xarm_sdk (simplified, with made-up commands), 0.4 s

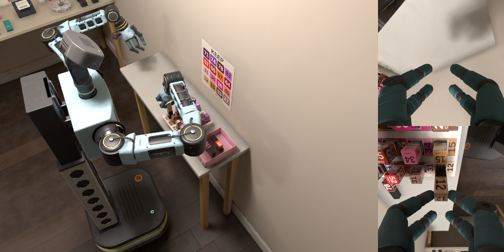R 371 65 125, -6 39 -92, -99 -13 1, 17, tips 19 -16 131, 19 17 131, -19 15 130, -19 -15 131. L 375 431 188, 41 -23 -88, 48 88 0, 26, tips 19 21 131, 19 -21 131, -19 -21 131, -19 21 131. Base. Camera 76 -933 1228, 23 58 -78, 91 -42 -4
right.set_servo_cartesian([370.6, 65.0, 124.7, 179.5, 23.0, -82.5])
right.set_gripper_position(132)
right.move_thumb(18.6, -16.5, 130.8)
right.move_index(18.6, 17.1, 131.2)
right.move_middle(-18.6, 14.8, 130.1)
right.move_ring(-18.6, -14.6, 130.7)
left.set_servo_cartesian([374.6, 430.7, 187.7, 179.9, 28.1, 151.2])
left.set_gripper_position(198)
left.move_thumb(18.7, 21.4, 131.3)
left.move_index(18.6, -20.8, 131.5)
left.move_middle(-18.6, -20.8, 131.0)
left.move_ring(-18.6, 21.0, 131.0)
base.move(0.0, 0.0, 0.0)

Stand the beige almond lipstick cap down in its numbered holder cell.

right.set_servo_cartesian([370.8, 62.8, 92.9, 179.2, 26.7, -83.0])
right.set_gripper_position(19)
right.move_thumb(18.5, -15.0, 130.4)
right.move_index(18.6, 14.5, 130.4)
right.move_ring(-18.6, -14.8, 129.9)
left.set_servo_cartesian([374.6, 430.4, 187.8, 180.0, 28.1, 151.2])
left.set_gripper_position(203)
left.move_index(18.6, -20.9, 131.4)
left.move_middle(-18.6, -20.9, 130.9)
left.move_ring(-18.6, 20.6, 130.9)
base.move(-0.1, -0.2, 0.0)
